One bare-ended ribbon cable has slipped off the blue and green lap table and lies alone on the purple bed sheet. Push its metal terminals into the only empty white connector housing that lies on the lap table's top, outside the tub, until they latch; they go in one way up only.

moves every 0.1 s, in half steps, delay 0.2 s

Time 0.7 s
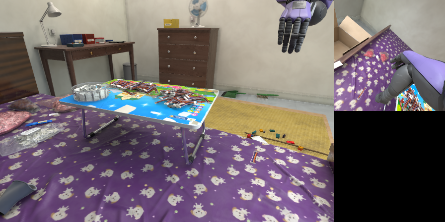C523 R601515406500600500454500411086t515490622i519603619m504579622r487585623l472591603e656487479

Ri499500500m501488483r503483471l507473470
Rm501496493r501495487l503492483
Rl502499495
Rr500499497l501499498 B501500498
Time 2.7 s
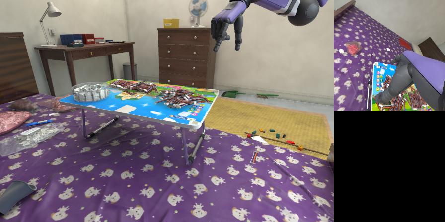C523 R546515410500600500419500441065t515490622i516603619m506536587r491531578l481532571e629487453

B565541415
B564545414
B562549413
B558552413
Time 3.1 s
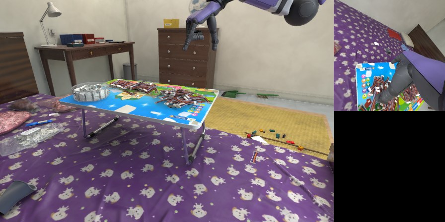C523 R525515412500600499408500462065t515490622i516603619m506536587r491531578l481532571e616487435

B553555414
B549557416
B544558418
B538557421
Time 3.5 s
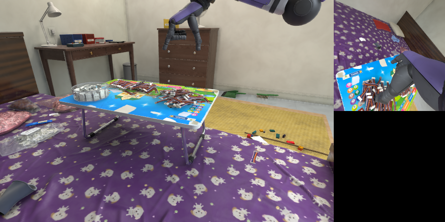C523 R512515416500600499401500486065t515490622i516603619m506536587r491531578l481532571e604487416

B533555424
B528553428
B522551432
B518548436
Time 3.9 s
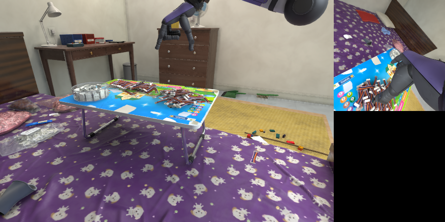C523 R506515419500600499400500508065t515490622i516603619m506536587r491531578l481532571e595487398

B515543441
B511538447
B508534453
B506529459
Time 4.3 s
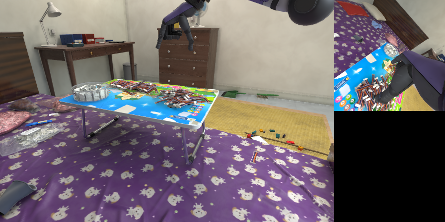C523 R507515421500600499403500526065t515490622i516603619m506536587r491531578l481532571e590487385

B504524465
B502519472
B502514479
B501510486
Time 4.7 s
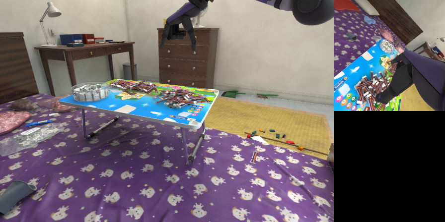C523 R510515423500600500407500536065t515490622i516603619m506536587r491531578l481532571e588487376

B500505493
hold
hold
hold
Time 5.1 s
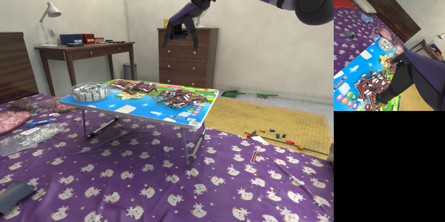C523 R512515423500600500408500540065t515490622i516603619m506536587r491531578l481532571e588487373

hold
R483498513498500502500t500506500i500495502
R464496529496500504500t500512500i499489503
R442494548496502504500t500512500i499489503
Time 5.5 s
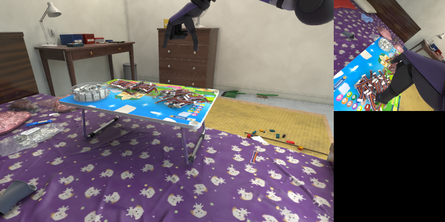C523 R511515423500600500408500540064t515490622i516603619m506536587r491531578l481532571e588487373

R431494557494504506500t500510499i499490500
R425496560496506506500t500510491i500488489
R423496564498506504500t500511486i501487483
R421498562t501510487i502490485
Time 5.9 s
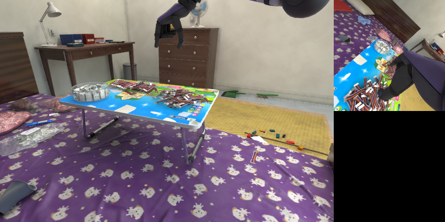C523 R499514433497600495409499541044t515504622i515590621m506536587r491531578l481532571e582483379

R421498564502504500500t501511490i502491492
R423498564506502496500t502512494i502490498
R427498561508502495500t501510497i500496500
R440494550508500495500t500507498i501492497m500500498r500500498l501500499
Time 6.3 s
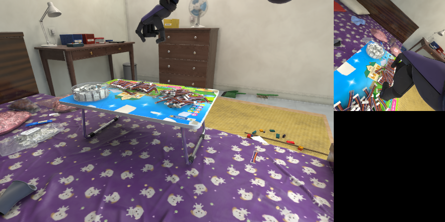C523 R483514446497600495410499544023t516518607i517576606m506536587r491531578l481532571e572474387

R459494535508500497500t500501499i500497500m500501500r500500499l501500500
R481498519t500501499
Rt500501500i500500501m500500501
Rt501509497i502490495m500499498r500499498l501500499
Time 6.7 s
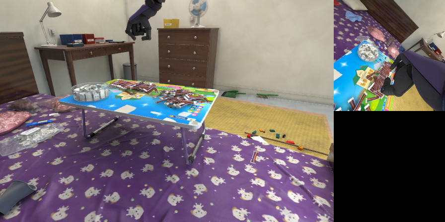C523 R473513455500600499410500544012t517526604i517568605m507536586r491531578l482532570e561463392

Rt500501500i500499500m499500500r500500501l500500501
Rr500500501
R500506500m500501501r500500501e500506500
R500516500e500516500
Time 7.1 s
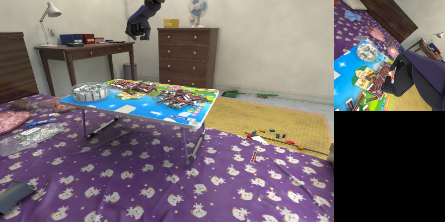C523 R472513455500600500410500544005t517530603i518564604m506536586r491531578l481532570e560463393

R500530500i500501500e500530500
R500542500i500501500e500540500
R500552500e498544500
R500552500e498544500
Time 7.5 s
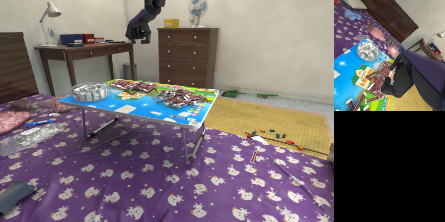C523 R472518455500600500410500544010t517527604i518568605m506537587r491531579l481532571e560466392

R500546500e500544500
R500542500e500544500
R500544500e500544500
R500544500e500544500
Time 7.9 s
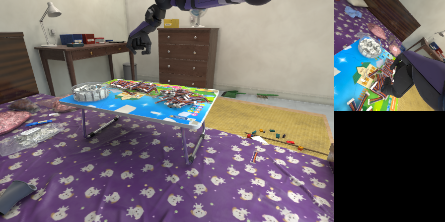C523 R472528455500600500410500544010t517527604i518568605m506537587r491531579l481532571e560475392

R500544500e500544500
R500540500e500542500
R500542500e500542500
R500542500e500542500
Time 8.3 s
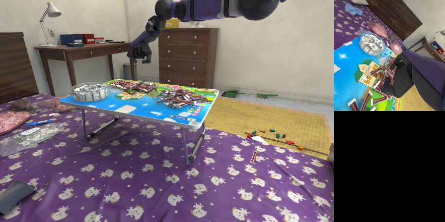C523 R472537455500600500410500544010t517527604i518568605m506537587r491531579l481532571e560484392

R500542500e500542500
R500542500e500542500
R500542500e500542500
R500540500e500542500
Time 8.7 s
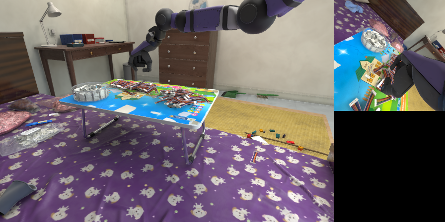C523 R472545455500600500410500544010t517527604i518568605m506537587r491531579l481532571e560492392

R500538500e500542500
R500534500e500542502
R500524500e500534502
Re500518502
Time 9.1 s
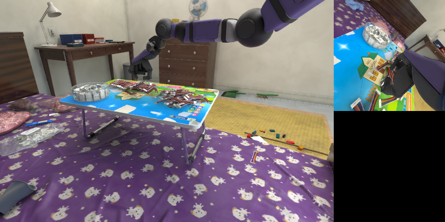C523 R472554455500600500410500544010t517527604i518568605m506537587r491531579l481532571e560501392

hold
hold
hold
hold
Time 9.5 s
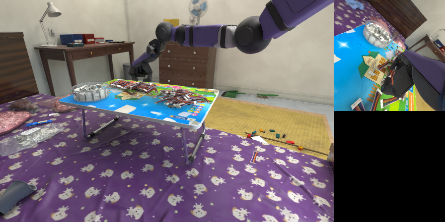C523 R472556455500600500410500544010t517527604i518568605m506537587r491531579l481532571e560505393

R495514488500488500500t500503500i500497500
R490528477500476500500t501504499i501495498m500499499r500500498l501500499
R488534471500468500500t500503500i500498500m500499500r500500499l501500500
R488534473500468500500t501505499i501495498m500499499r500500498l501500499
R488534473500468500500t500500501i500501501m500500501r500501500l500500501
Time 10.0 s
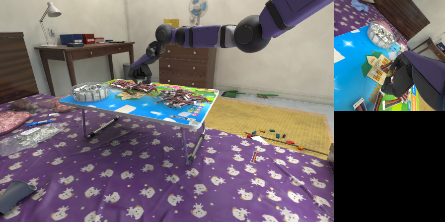C523 R471558453500600500407500537007t517529604i518566605m506537586r491531578l481532571e560504393

R488534475500472500500t500502499i500496499m500500499r500500499l501500499
R493532483500482500500t499498501i499502501m500501501r500500501l500500501
R498530494t500498500
R500524500
